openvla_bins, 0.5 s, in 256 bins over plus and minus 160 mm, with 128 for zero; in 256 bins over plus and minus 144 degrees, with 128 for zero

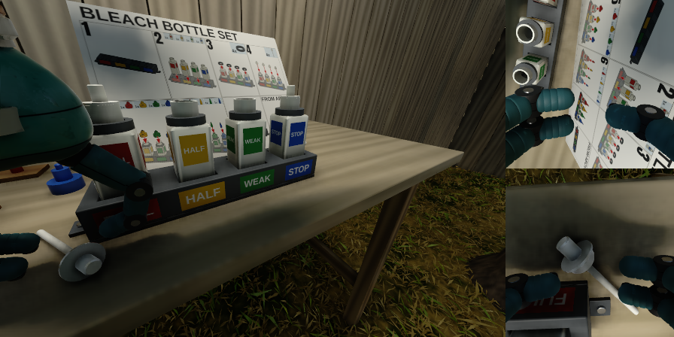R -156 68 156, -7 85 52, -87 20 -44, 42, tips 0 -30 130, 12 29 131, -12 29 131. L -122 -267 240, 0 91 41, -66 -31 69, 22, tips 0 20 130, 12 -19 131, -12 -19 131. Base. Head 0 25. Camera 147, 0 -91 -42

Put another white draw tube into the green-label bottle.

112 139 124 126 128 127 55 128 134 128 128 120 128 128 119 127 128 128 128 128 128 128 45 128 128 128 128 128 128 128 128 128 128 128 128 128 128
